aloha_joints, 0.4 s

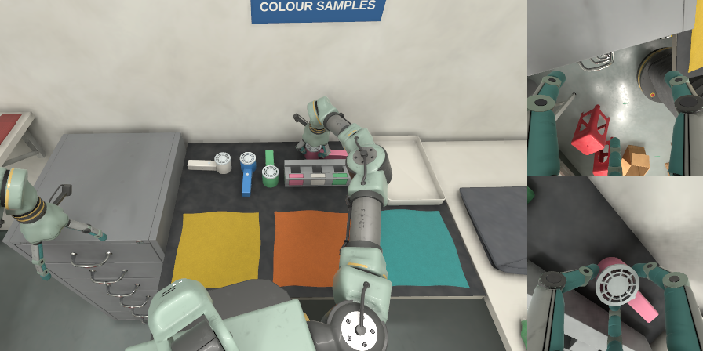R joints 97 35 -118 45 -97 74 -103, 695 -422 42, 26 -10 -96, 1 -99 10, 51, tips 0 -33 146, 30 18 146, -29 16 146. L joints 98 62 -79 108 -130 135 -92, 438 344 175, 0 0 -100, 0 -100 0, 142, tips 0 82 147, 71 -41 147, -71 -41 147. Torso joints 249. Base. Camera -44 -46 892, 61 -15 -78, -26 -96 -2
[1.718, 1.074, -1.371, 1.893, -2.276, 2.360, -1.600, 1.00, 0.000, 0.082, 0.147, 0.071, -0.041, 0.147, -0.071, -0.041, 0.147, 1.700, 0.607, -2.065, 0.791, -1.697, 1.300, -1.794, 0.36, 0.000, -0.033, 0.146, 0.030, 0.018, 0.146, -0.029, 0.016, 0.146, 0.249, 0.000, 0.000, 0.000]

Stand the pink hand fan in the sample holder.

[1.719, 1.075, -1.370, 1.896, -2.276, 2.361, -1.599, 1.00, 0.000, 0.082, 0.147, 0.071, -0.041, 0.147, -0.071, -0.041, 0.147, 1.735, 0.654, -2.052, 0.868, -1.699, 1.283, -1.773, 0.25, 0.000, -0.019, 0.142, 0.010, 0.006, 0.139, -0.009, 0.007, 0.139, 0.249, 0.000, 0.000, 0.000]
